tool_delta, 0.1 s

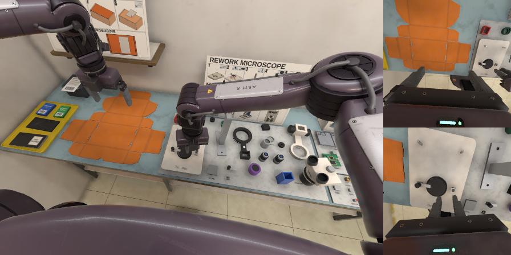R 2 577 292, 0 100 0, 99 0 10, 26. L -276 402 397, 0 100 0, 99 0 -17, 110. Base. Camera 666, 0 82 57, 100 0 0

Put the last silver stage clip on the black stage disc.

R477552500500500479500 L500500500 B500500500
